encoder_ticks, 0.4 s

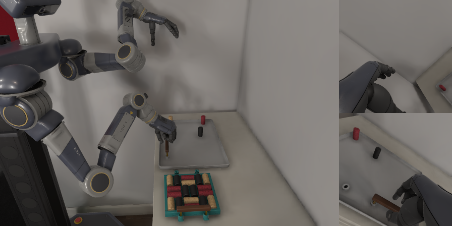R joints 6 35 -49 104 4 -96 50, 478 2 925, 0 13 -99, 100 -2 0, 14, tips 15 26 125, 15 67 126, 7 44 74, -10 40 66, -22 39 59. L joints -22 105 43 98 -54 -115 -64, 489 304 1287, 31 8 -95, -95 12 -30, 96, tips 15 12 123, 21 -106 124, 4 -106 125, -13 -107 122, -28 -104 102. Torso joints 577. Base. Camera 464 -827 1471, 3 89 -45, 100 -5 -2
2115,2448,1490,3234,2098,951,2619,14,15,26,125,15,67,126,7,44,74,-10,40,66,-22,39,59,1797,3240,2536,3165,1437,738,1323,96,15,12,123,21,-106,124,4,-106,125,-13,-107,122,-28,-104,102,577,0,0,2048

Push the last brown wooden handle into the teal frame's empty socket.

2120,2428,1481,3226,2083,974,2618,4,14,33,125,15,61,126,7,44,74,-10,40,65,-21,39,59,1797,3240,2536,3165,1437,738,1323,96,15,12,123,21,-106,124,4,-106,125,-13,-107,122,-28,-104,102,577,0,0,2048
